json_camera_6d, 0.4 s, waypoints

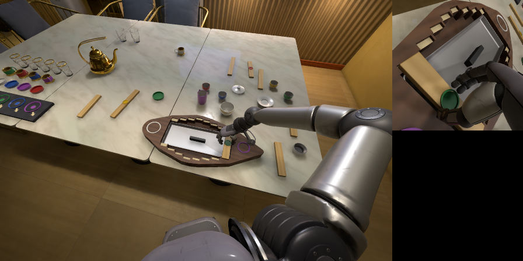R 145 57 718, 16 62 77, -96 -8 26, 37, tips 12 15 105, 17 64 106, 3 65 106, -8 34 55. Base. Head -15 55. Camera 674, 0 -57 -82
{"arm": {"position": [0.145, 0.057, 0.718], "rotation": [-0.226, 0.784, -0.578, -0.961, -0.083, 0.263], "gripper": 0.037, "thumb": [0.012, 0.015, 0.105], "index": [0.017, 0.064, 0.106], "middle": [0.003, 0.065, 0.106], "ring": [-0.008, 0.034, 0.055]}, "base": [0.000, 0.000, 0.000], "head": [-0.262, 0.958]}

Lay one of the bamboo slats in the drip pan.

{"arm": {"position": [0.143, 0.047, 0.705], "rotation": [-0.226, 0.784, -0.578, -0.961, -0.083, 0.263], "gripper": 0.031, "thumb": [0.013, 0.022, 0.104], "index": [0.017, 0.064, 0.106], "middle": [0.003, 0.065, 0.106], "ring": [-0.008, 0.034, 0.055]}, "base": [0.000, 0.000, 0.000], "head": [-0.262, 0.958]}
